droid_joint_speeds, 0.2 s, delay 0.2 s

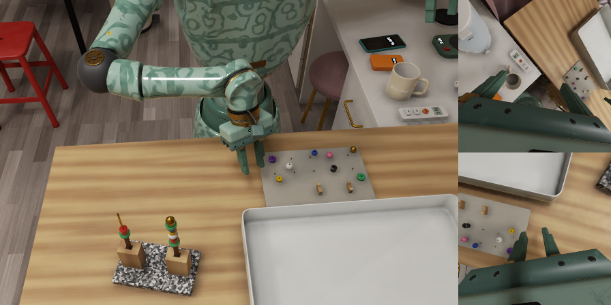R joints 85 40 -84 113 90 -98 -90, 520 -140 100, 33 7 -94, 23 -97 1, 30. L joints -24 71 72 140 140 -129 -74, 338 412 280, 43 -3 -90, 38 -90 22, 110. Torso joints 266. Base. Camera 1078 -372 874, -61 19 -77, 30 95 0

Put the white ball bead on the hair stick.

[-0.09, -0.58, -0.13, -0.19, -0.18, -0.02, 0.20, 0.72, 0.00, 0.00, 0.00, 0.00, 0.00, 0.00, 0.00, 0.00, 0.000, 0.000, 0.000, 0.00]
